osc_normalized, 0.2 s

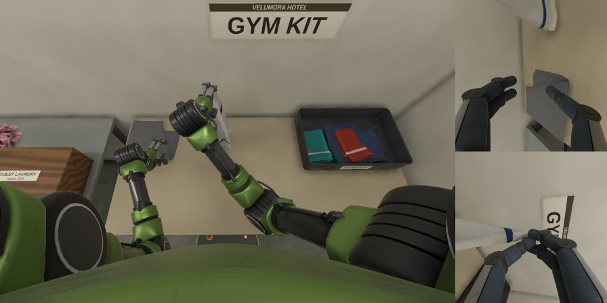R 589 57 514, 96 -20 -18, 17 -2 98, 0, tips 0 -1 143, 12 4 146, -12 -3 144. L 498 303 223, 74 -20 -64, -63 11 -77, 46, tips 0 32 145, 12 -31 147, -12 -31 147. Base. Head 0 64. Camera 95 2 1028, 44 0 -90, 0 -100 0

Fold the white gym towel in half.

[0.033, 0.009, 0.022, 0.008, -0.014, -0.054, 1.00, 0.000, 0.000, 0.000, 0.000, 0.000, 0.000, 0.000, 0.000, 0.000, 0.000, 0.000, 0.000, 0.000, 0.000, 0.000, 0.27, 0.000, 0.000, 0.000, 0.000, 0.000, 0.000, 0.000, 0.000, 0.000, 0.000, 0.000, 0.000, 0.000, 0.000]
